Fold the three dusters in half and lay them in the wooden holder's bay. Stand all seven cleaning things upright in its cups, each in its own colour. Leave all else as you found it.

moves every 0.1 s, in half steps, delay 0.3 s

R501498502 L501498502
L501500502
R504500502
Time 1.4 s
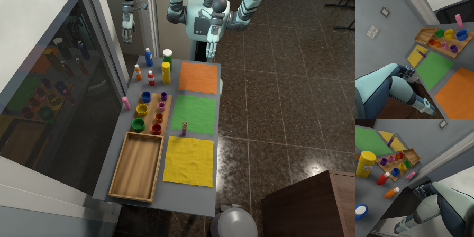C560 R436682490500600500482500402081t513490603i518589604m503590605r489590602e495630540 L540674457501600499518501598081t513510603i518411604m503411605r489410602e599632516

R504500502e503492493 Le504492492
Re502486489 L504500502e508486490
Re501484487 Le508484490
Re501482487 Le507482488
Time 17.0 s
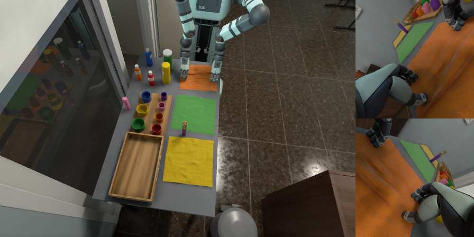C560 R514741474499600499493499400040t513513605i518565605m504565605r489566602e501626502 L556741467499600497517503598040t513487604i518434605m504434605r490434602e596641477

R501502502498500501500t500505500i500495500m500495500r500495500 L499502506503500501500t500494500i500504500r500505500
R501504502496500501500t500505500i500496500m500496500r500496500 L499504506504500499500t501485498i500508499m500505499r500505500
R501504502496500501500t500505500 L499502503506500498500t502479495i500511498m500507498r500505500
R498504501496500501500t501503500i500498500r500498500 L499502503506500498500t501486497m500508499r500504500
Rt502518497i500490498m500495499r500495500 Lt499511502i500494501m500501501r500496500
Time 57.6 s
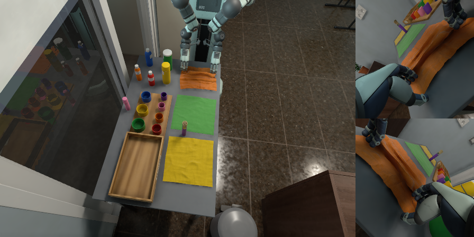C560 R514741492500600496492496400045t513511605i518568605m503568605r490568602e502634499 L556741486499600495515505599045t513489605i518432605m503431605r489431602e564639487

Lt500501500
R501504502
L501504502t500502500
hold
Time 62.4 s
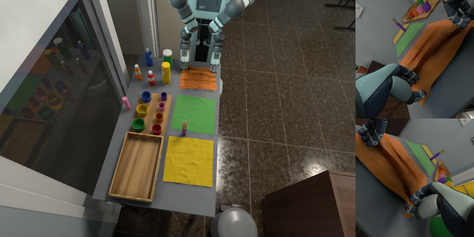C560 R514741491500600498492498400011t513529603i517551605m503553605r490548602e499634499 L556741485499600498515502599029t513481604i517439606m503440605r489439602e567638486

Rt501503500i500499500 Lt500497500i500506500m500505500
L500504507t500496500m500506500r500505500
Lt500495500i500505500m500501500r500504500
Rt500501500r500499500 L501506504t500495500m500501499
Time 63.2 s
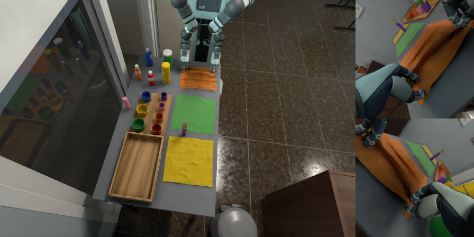C560 R514741491500600498492498400010t513529604i517551605m503553605r490547602e499634499 L556741486500600498515502599022t513478605i517446606m503441605r489446602e567638486

R500506507t503522491i500488496m501490497 Lt503477487i499516492m501510496r500503500
Rt505531482i499482492m501487495 Lt499516506i500494502m500496502r500501500
R502498503500500500500t504525485i499484492r500499500 L501498502t500515507i499497502m500497503r500504500
Rt504518489m500492497r500498500 Lt500510506i498498502m500499503r500506500
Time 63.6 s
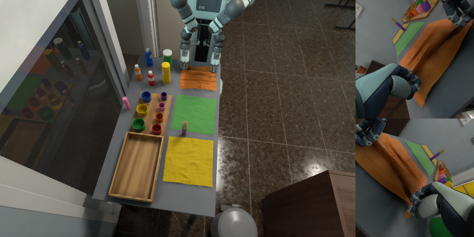C560 R514741491500600498492498400000t513537601i517547604m503551605r490547602e499634499 L556741485500600498515502599000t513456597i519456603m504453602r489451602e567638486

R500498500m500492497 Lt501501503i499500502m500502502
Rt504517489i498484492m500492497r500497500 Lt500498501i500502501m500503501r500506500
Rt504517489r500497500 Lt500496500i500504500m500504500r500506500
Ri497485493m501493497 Lt500494500i500505500m500505500
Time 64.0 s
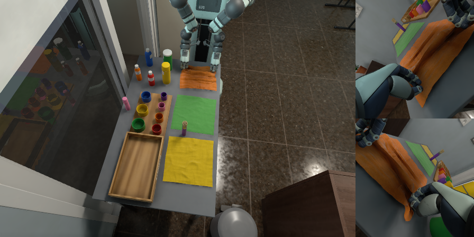C560 R514741491500600498492498400000t513546598i520545603m503544603r490545602e499633499 L556741485500600498515502599003t512468604i517454605m504451605r489456603e567638486

R501492502t501487508i500505503m501502503r500498500 L499498503i500505499m500506500
R501484502t501489508i500502503m501499503r500495500 L499494503t500500499i500501500m500501500r500495499
R501478502t501491506i499500501m501497501 L501488502t501505499i500493500m500496499r500490500
R502474503t500496503i499494500m500495500 L502482503t501508499i500492500m500491500r499485501
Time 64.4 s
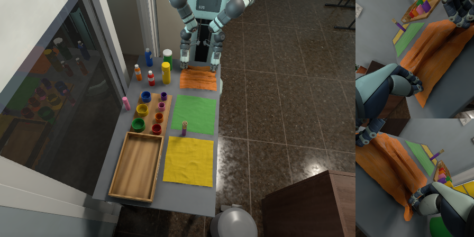C560 R514741491500600498492498400000t512546598i519545604m503543604r490542602e499633499 L556740485500600498515502599000t512466606i518457606m504455606r489462603e568637486

R502480503t500498502i499493499 L501486504t500510500i500486501m500489500r500486501
Ri499492498 Lt500511500i500488500m500489500r501492499
Rt500495501i499495498m501502499r500504500 Lt500512500i500488500m500489500r501489499
Rm501502499 Lt500512500i500489499m500489500r500488500
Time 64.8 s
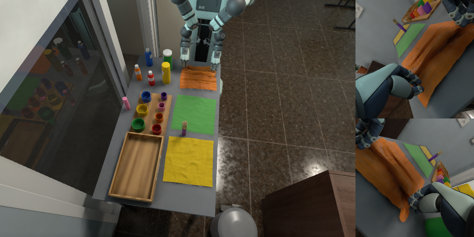C560 R514736491500600498492498400000t512542603i519547607m503540606r490538602e499628501 L557738486500600498515502599012t513473605i518449606m504448605r489448603e568635487

Rt500494500i500496499 Lr500490500
Rt500497500i500495499m500500499
Rt500498500
Rt500499500i499495499
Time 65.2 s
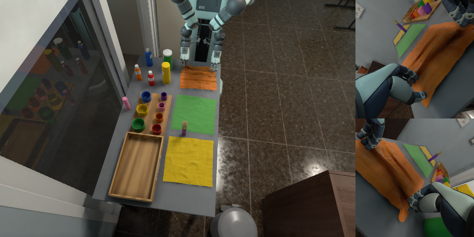C560 R514736491500600498492498400000t512541603i519546606m503541605r490542602e499628501 L556738485500600498515502599039t512486605i518435605m504435605r489435602e568634487

R502500503
hold
R502500503 L502500503
hold
Rt499499500
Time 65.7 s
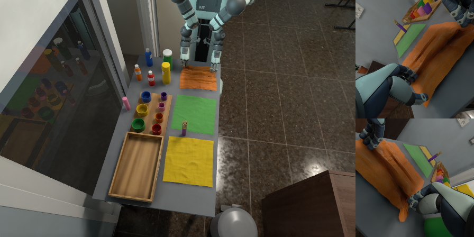C560 R514736491500600498492498400000t512541602i519545606m503541605r490542602e499628501 L556738486500600498515502599042t512488605i518433605m504434605r490433602e568634487

Ri500496499
Rt499497500i500498499m500501500r500501500
R502498503t499488502i501506502m499509502r499508501
Rt499476502i501517502m499521503r500515501
R502496506t499473501i501523501m499522501r500522500 L499498503498498501500
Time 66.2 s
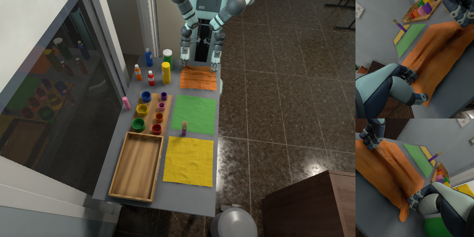C560 R514736491500600498492498400000t512540602i520544606m503541605r490542602e499628501 L557738486500600498515502599042t512488605i518433605m504434605r490433602e568635487

R503494508497500499500t500481500i500518500m501514499
R503494508i499512499m501508499r500509499 L499500503499498498500
R503496508t501497500i498504498m501503499r500503499 L501500502499498498500
R503496508498500501500e501506497
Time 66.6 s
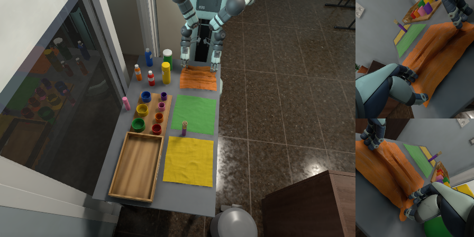C560 R515736492500600497492497400036t511515604i520563608m502562606r489563603e501628501 L556738486499600498514502599042t512488605i518433605m504434605r490433602e567635487

R503496508i499499499e498510497 L500498500498498501500
R501496509t500501501i500499499e496510498
R501494509e494508499 L499500503500498500500
R502496506497500499500t501501501i499499499e498506497 L499500503500498500500
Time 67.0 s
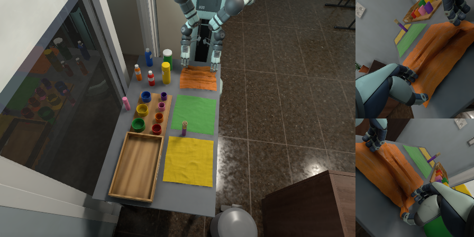C560 R515735493500600496492496400042t512512604i518567606m503565605r489566602e502629501 L556738485500600497513503599042t512488605i518433605m504434605r490433602e566635487

hold
R502506503 L501502502
R502514503 L501504502
R501522502e482534488 L499506503
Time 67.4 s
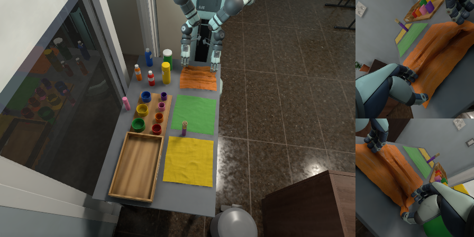C560 R515734494500600495492495400040t512513605i517565605m503565605r489566602e503630500 L556738485500600497512503599042t512488605i518433605m504434605r490433602e566635488

R499524503e470542484 L499508503
R498520504 L499506503
R499512503
R502506503 L502500503
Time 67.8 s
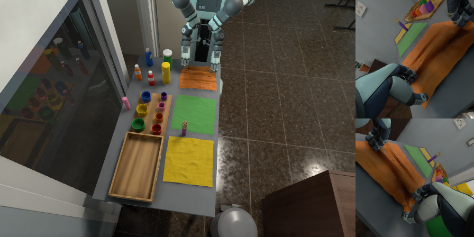C560 R515739494500600495492495400040t513513605i517565605m503565605r489566602e501636498 L556739485499600497512503599042t512488605i518433605m504434605r490433602e565637487

hold
hold
hold
L499502503
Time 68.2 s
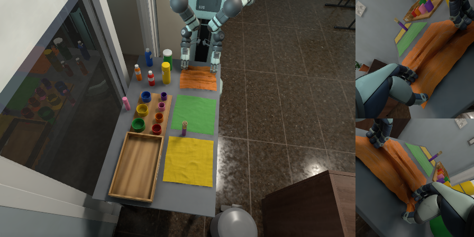C560 R515740494500600495492495400040t513513605i517565605m503565605r489566602e501639498 L556740485500600497512503599042t512488605i518433605m504434605r490433602e565637487

R501502502 L499504503
R501504502 L501506502
R499506503 L501506502
R501506504 L501506502
R499508503
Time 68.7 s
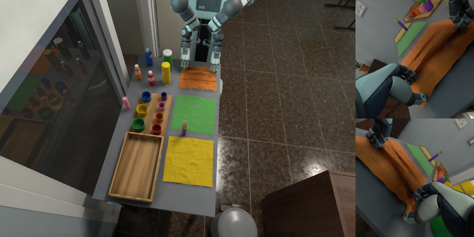C560 R515741493500600495492495400040t513513605i517565605m503565605r489566602e501639497 L556740485500600497512503599042t512488605i518433605m504434605r490433602e565638487

R501508502
R501506502t500499500 L500508500t500501500
Rt500499500
L501506502
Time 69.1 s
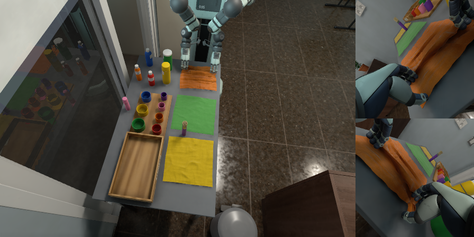C560 R515741494500600495492495400039t513514605i517565605m503565605r489566602e500639497 L556741485499600497512503599041t513487605i518433605m504434605r490433602e565638487

L501504502497500499500
hold
Rt500498500 L501506502
hold
